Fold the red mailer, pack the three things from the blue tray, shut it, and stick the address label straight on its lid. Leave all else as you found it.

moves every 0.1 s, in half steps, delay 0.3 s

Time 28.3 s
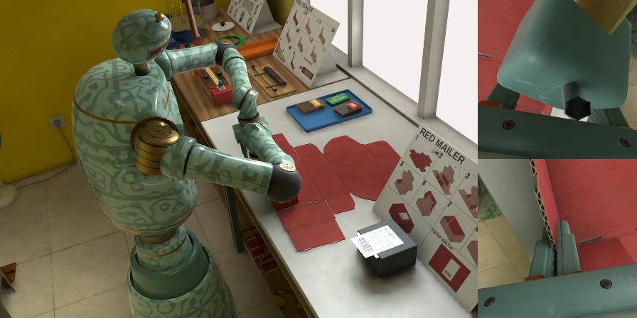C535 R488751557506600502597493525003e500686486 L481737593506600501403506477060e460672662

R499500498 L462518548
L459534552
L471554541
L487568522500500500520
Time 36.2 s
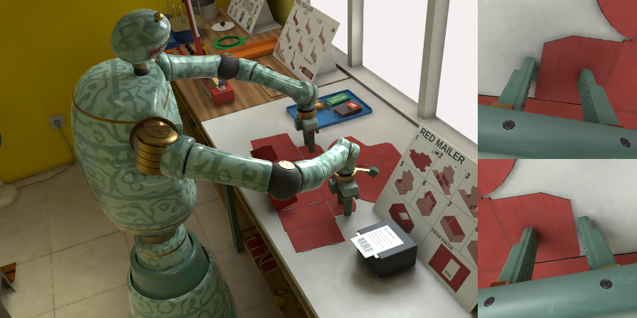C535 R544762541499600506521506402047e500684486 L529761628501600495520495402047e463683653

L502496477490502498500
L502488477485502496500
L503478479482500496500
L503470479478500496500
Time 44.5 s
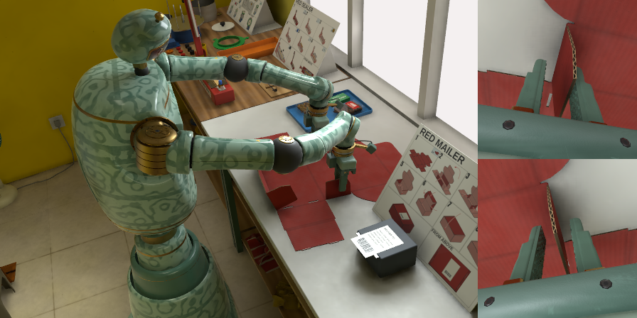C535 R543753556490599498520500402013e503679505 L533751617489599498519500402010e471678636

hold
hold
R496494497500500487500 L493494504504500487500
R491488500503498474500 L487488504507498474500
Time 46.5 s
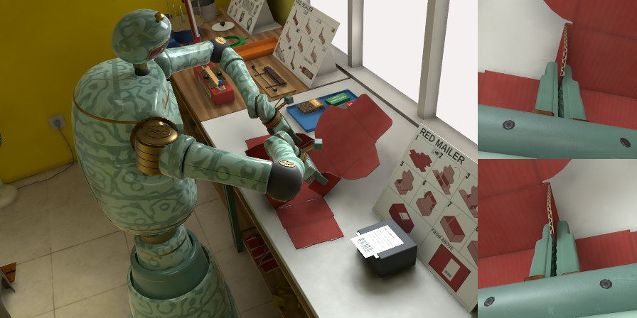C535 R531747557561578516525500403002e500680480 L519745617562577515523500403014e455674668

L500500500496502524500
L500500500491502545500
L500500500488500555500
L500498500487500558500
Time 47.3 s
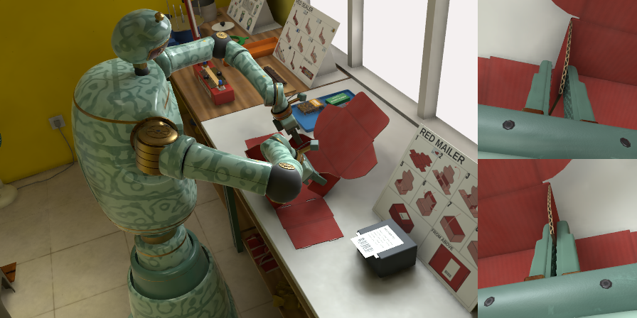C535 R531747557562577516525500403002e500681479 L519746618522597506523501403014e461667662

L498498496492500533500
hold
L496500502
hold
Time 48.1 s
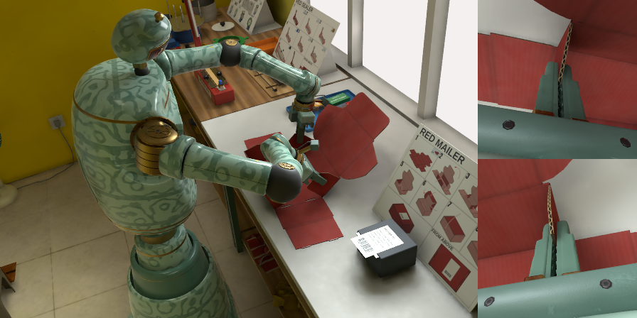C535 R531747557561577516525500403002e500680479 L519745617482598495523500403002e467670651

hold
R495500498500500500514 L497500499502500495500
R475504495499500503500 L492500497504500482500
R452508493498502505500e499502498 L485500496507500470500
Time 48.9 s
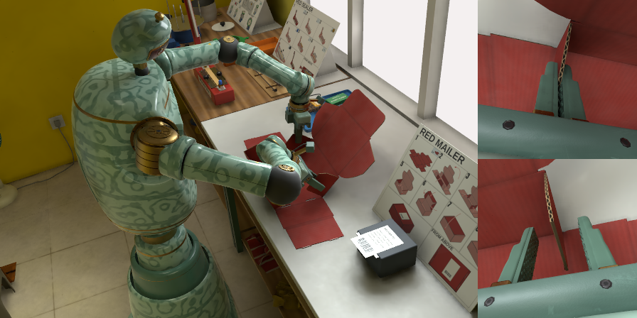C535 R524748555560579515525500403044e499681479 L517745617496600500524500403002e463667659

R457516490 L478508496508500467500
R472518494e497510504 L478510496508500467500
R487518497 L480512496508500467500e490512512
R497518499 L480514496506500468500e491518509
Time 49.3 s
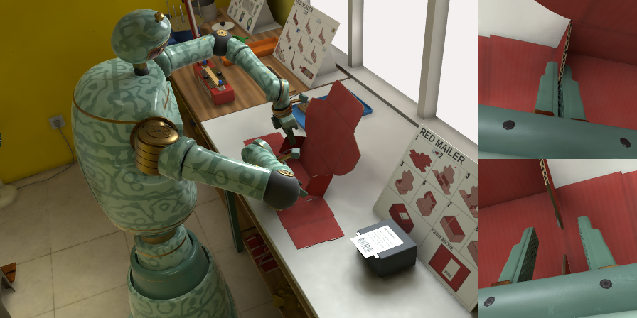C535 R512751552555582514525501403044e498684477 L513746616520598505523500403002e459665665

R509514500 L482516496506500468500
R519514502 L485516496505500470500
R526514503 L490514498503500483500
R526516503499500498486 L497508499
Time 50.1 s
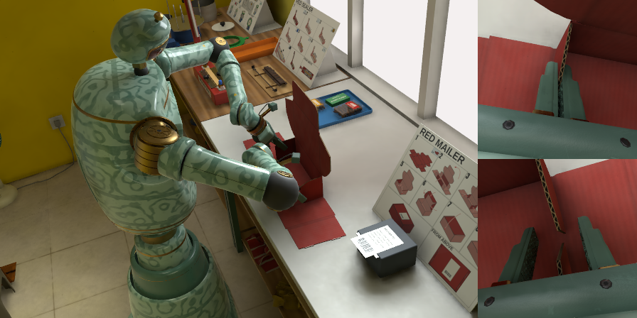C535 R513755553553584513524500403040e498685478 L507749614560579515523501403002e455673668

hold
R501510497
hold
hold
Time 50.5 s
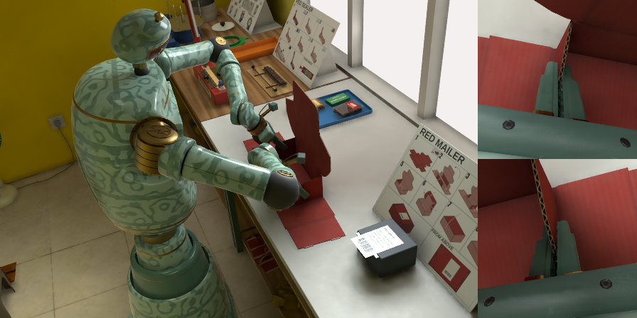C535 R516756553553584514525500403003e498685478 L507749614560579515523501403002e455673668

L500500500500500500500
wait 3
L502500499500500500528
hold
hold
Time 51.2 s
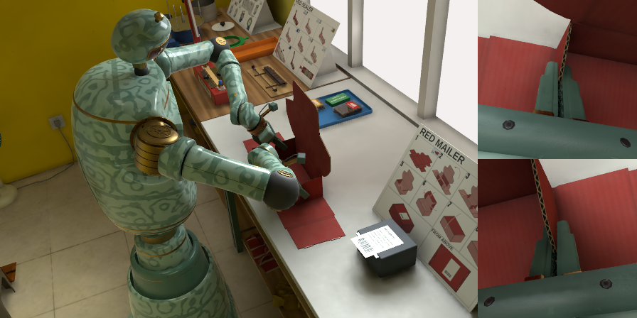C535 R516756553553584514525500403003e498685478 L507749614560579515523501403002e455673668

hold
L498498501496500506500
L498494501493500521500
L496484502491500536500
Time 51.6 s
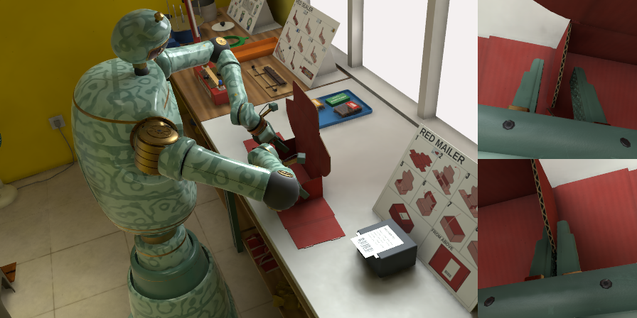C535 R516756553553584514525500403003e498685478 L507749614560579515523501403030e455673668

L494466501490500552500
L488448504488500560500
L479438513487500558500
L472442530488502548470
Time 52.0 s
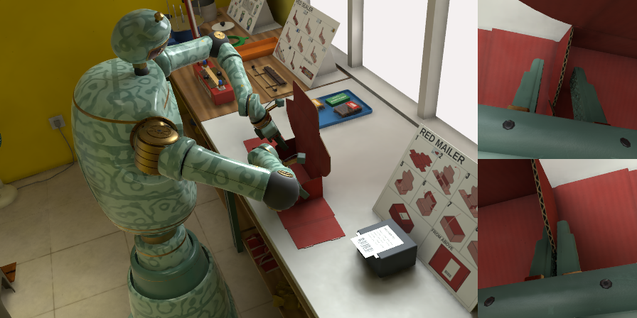C535 R516756553553584514525500403003e498685478 L506746615542590511523500403030e455668668

L464460558492502533500
L461482582498500519500
L460506598
L464524606
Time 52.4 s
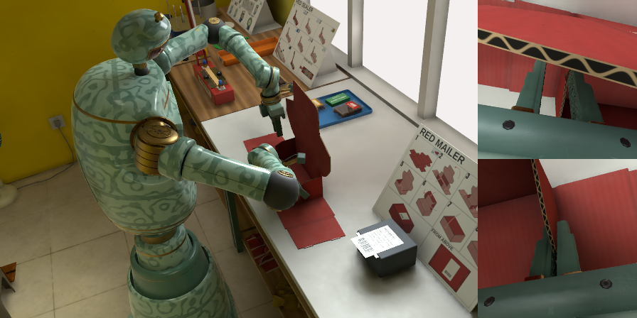C535 R516756553553584514525500403003e498685478 L500733622504600500523499403000e452655672

L466538607504500503500
L471546602505500502500
L476552590505500502500
L481554574505500502500
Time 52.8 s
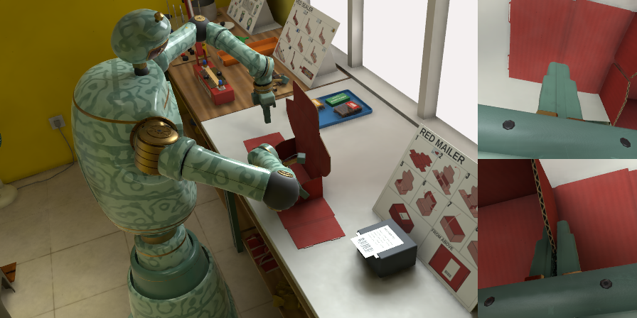C535 R516756553553584514525500403003e498685478 L491738644500600501523501403000e437658684

L487548549504500500500
L494534528504500500500
L499516512
hold
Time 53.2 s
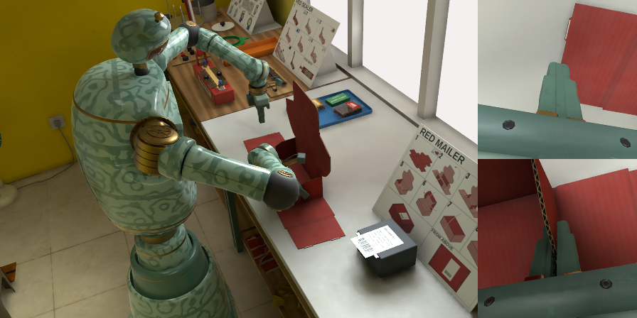C535 R516756553553584514525500403003e498685478 L487748659499600504523504403000e430663688

hold
L493512495500498500500
L489526492500496500500
L487530491
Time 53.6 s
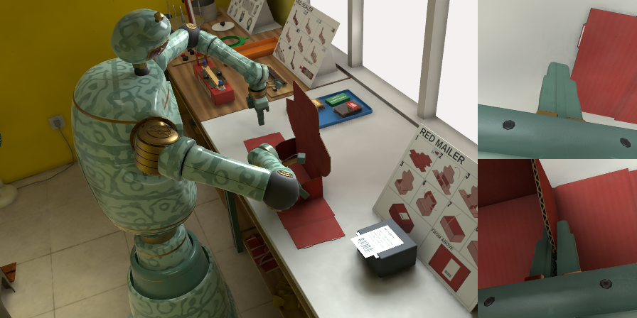C535 R516756553553584514525500403003e498685478 L486751662498600505523505403000e429665688

L487530491500498500500e504506498
L492526493
L500520496
L499518498
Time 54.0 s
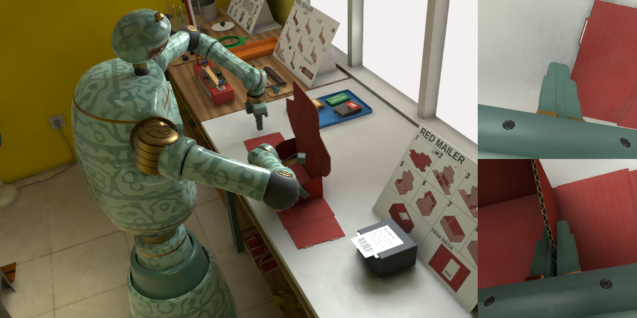C535 R516756553553584514525500403003e498685478 L483758660498600505525505403000e429667688

L500514500
L501508502
hold
hold
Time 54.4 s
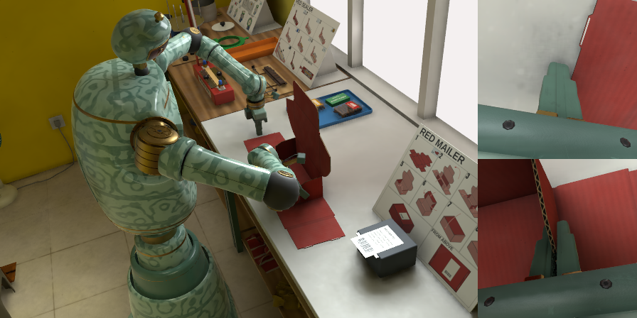C535 R516756553553584514525500403003e498685478 L483761660498600505525505403000e430669687

L503502492
L505502484
L505502479
L504502482
L504502487
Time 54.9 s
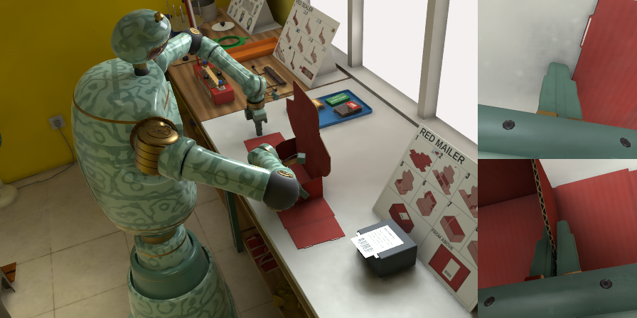C535 R516756553553584514525500403003e498685478 L483762659498600505525506403000e432669686

L504500485497500499500
L504496485494500496500
L504488485489500496500
L504478487485500496500
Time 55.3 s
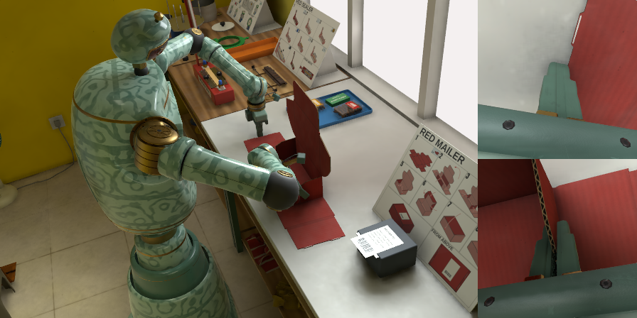C535 R516756553553584514525500403003e498685478 L484762658498600506525507403000e433669686

L504474485482500496500
L505472479482500496500
L505472479479500495500
L507472474472500494500
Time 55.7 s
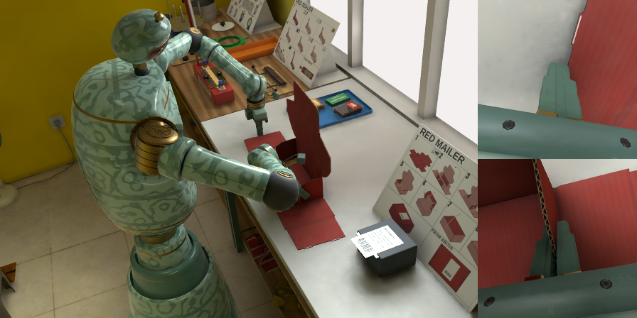C535 R516756552553583514525500403003e498685477 L484760657500600501525501403000e430669687

L507472470470500493500
L509472464472500494500
L510476462477500494500
L509482460478500496500
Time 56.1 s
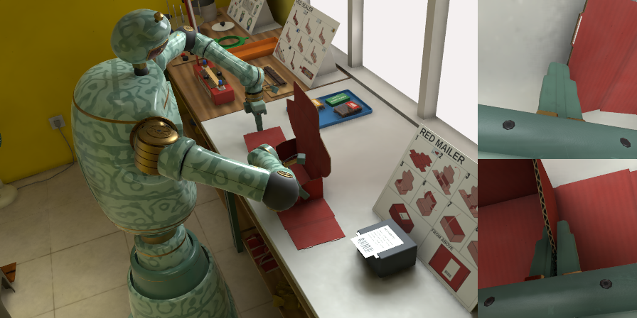C535 R516756552553583514525500403003e498685477 L485753654504599485525484405000e423667690

L510486457478502496500
L510484462482500496500
L508488467487500497514
L505514479499500498500
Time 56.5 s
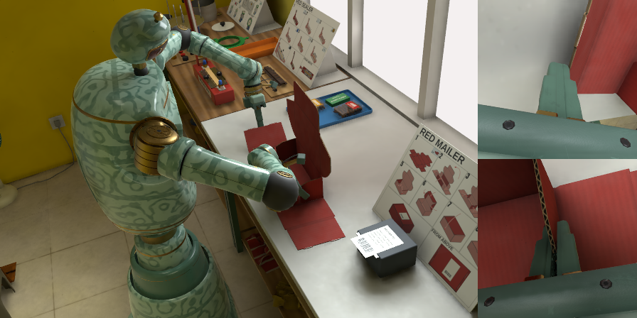C535 R516756552553583514525500403003e498685478 L487747647508595469524468408000e421668691

L503542492510500502506
L501554497516500505500
L500552500516500505500e533508486
L502540499510500502500
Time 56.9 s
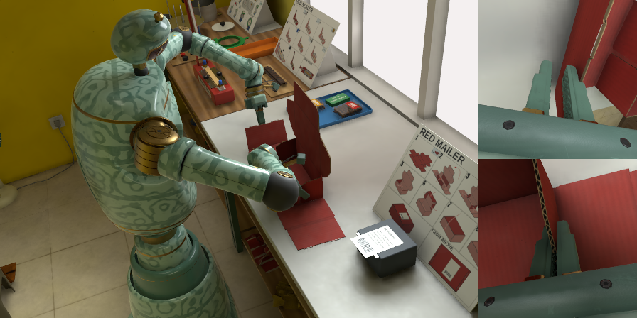C535 R516756552553583514525500403003e498685478 L488748642510593465523463410020e424669690

L503510501504500500500
L498500501
hold
hold
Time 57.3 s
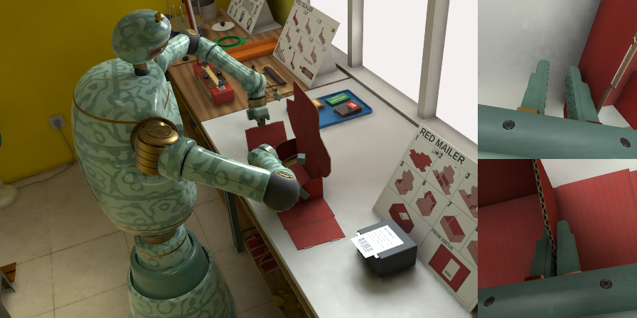C535 R516756552553583514525500403003e498685478 L488757642507596473524472407020e428671688

hold
L501502502
hold
L501500502
hold
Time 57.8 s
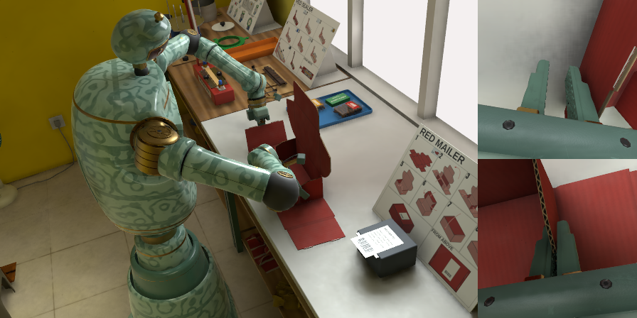C535 R516756552553583514525500403003e498685478 L488757642507596473524472407020e428671688

hold
hold
L502480495497500499515
L504460489492500497531
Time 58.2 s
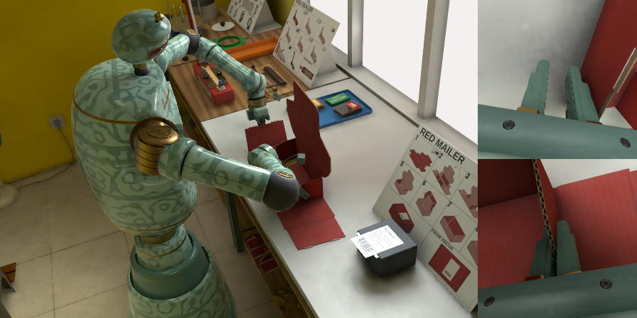C535 R516756552553583514525500403003e498685478 L488757642507596473524472407020e428671688

L506452477482500496500
L510454462475500495505
L514458448475500495500
L515466436475500495500
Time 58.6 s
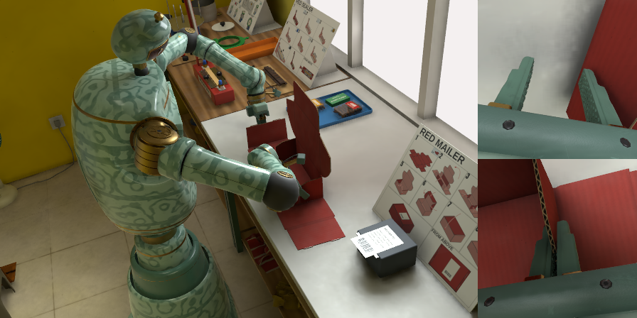C535 R516756552553583514525500403003e498685478 L488751641508595469524468408050e427669689

L518476428479500495500
L520486423489500496500
L518494424503500501500e555490475
L518502428513500504500
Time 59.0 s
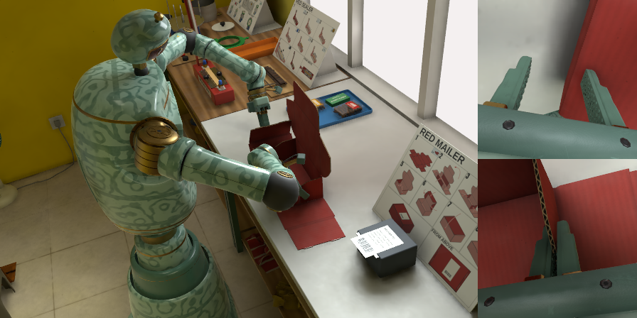C535 R516756552553583514525500403003e498685478 L492742629512587452522450416055e426669689

L515508436521500507500
L512512447529500508500
L506516468530502507500
L502518490528502506497
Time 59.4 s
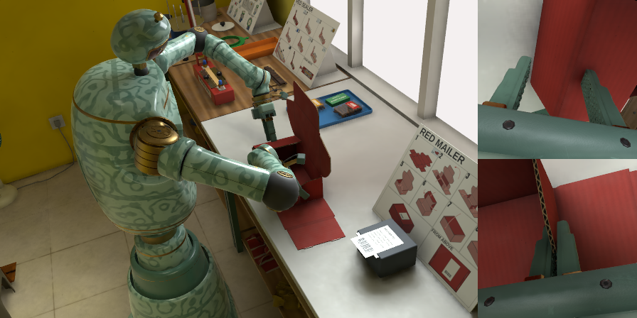C535 R516756552553583514525500403003e498685478 L496741611511590458523456413055e441667681

L499522503521500505500
L500524504516500505496
L500524504516500505500
L500524504518500504496
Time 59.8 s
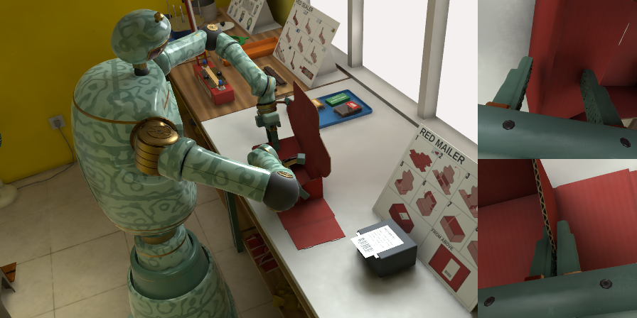C535 R516756552553583514525500403003e498685478 L497744607507597476525475406052e452663672

L503524505520500499500
L508524512523500493491
L513518516524498486500
L514516520524498481500
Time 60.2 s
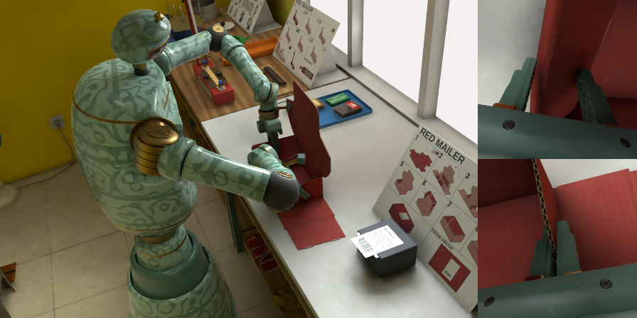C535 R516756552553583514525500403003e498685478 L497748607504599487525486404045e456663668

L515514526525496478500
L513514531529496478505
L511512535531494482500
L508510534530492485509
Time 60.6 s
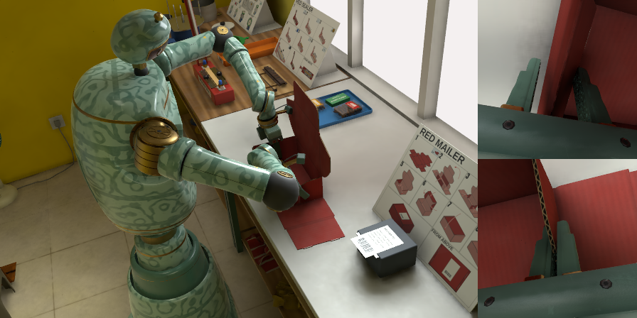C535 R516756553553583514525500403003e498685478 L500752611515599504526500403037e460662663

L508506534529492486500e513504478
L505504531523492488500e507516487
L503508523e504518494
L501516515e501516497
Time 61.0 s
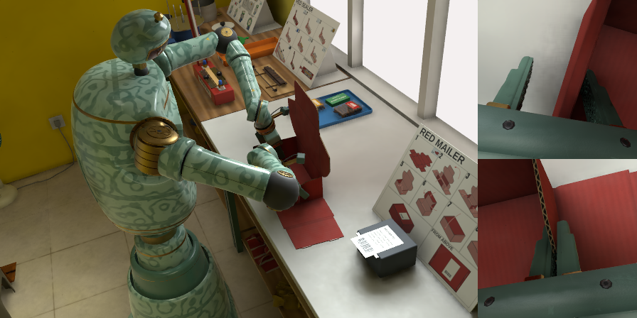C535 R516756553554583513524500403003e498685478 L502754617527593526531517406052e464661658

R502510495501498497500 L500520513505498502500
L500522513
L499526512504496503500
L498528510
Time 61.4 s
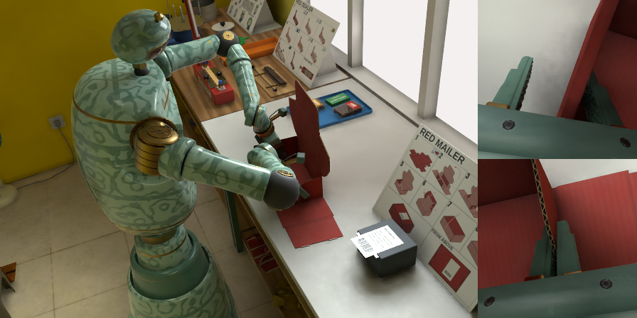C535 R516756553554583513524500403003e498685479 L502755619531589532533522408052e465664656

L499528507
L500526504
L502524504
L503522501
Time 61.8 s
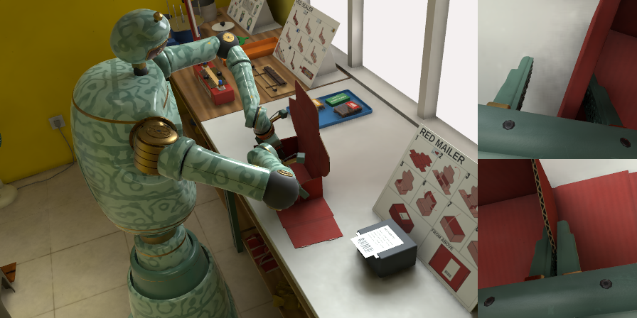C535 R516756553554583513524500403003e498685479 L502756618531590532533522408051e465665656

hold
hold
hold
L503498501
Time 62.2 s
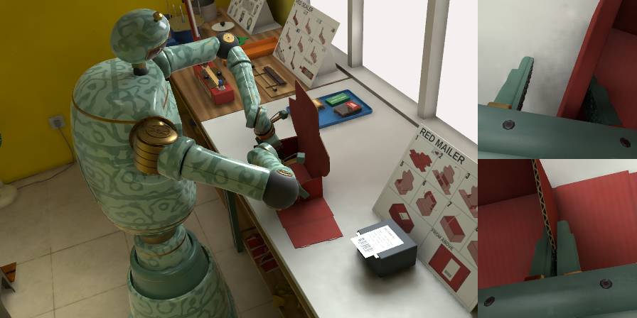C535 R516756553554583513524500403003e498685479 L502757618530590532533521408051e465665656

R501510497501498497527 L503480496504498500482
L496484487491502509500
R502506495500498500500 L485500479474506520476
R504492498498500510500 L483512479466508522500
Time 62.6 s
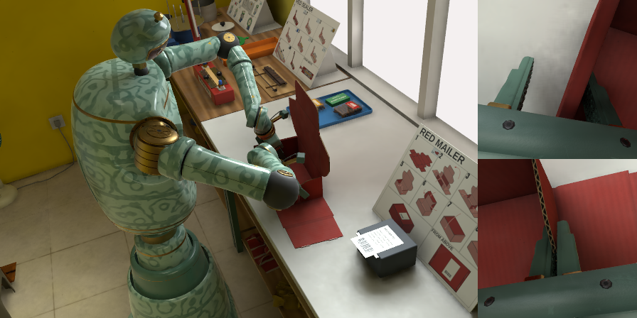C535 R516756553553583513524500403011e498685479 L502755618529590532533522408046e465664655

R506472499494500523500 L485514479464508518478
R506442499489500541500 L488510486474504511500
R502420495488500555500 L488510495490502507500
R497416481488500555500 L493508495496500506500
